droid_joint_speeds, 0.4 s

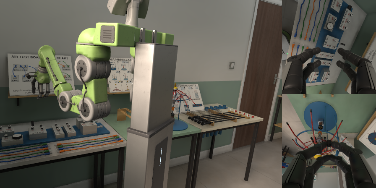R joints 60 -7 90 48 96 137 82, 212 -680 354, -29 -52 -80, 87 -49 1, 9, tips 18 -12 147, 18 13 147, -18 6 146, -18 -4 145. L joints -10 -7 83 61 114 155 -66, 555 113 326, 37 -7 -93, 91 -16 37, 40, tips 18 28 147, 18 -28 146, -18 -28 147, -18 28 146. Torso joints 665. Base. Camera -540 883 639, 48 -85 -22, -86 -50 7

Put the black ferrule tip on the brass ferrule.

[0.55, 0.54, -0.29, -0.20, 0.41, -0.18, -0.28, 1.00, 0.000, 0.000, 0.000, 0.000, 0.000, 0.000, 0.000, 0.000, 0.000, 0.000, 0.000, 0.000, 0.00, 0.00, 0.00, 0.00, 0.00, 0.00, 0.00, 0.68, 0.000, 0.000, 0.000, 0.000, 0.000, 0.000, 0.000, 0.000, 0.000, 0.000, 0.000, 0.000, 0.000, 0.000, 0.000, 0.000]
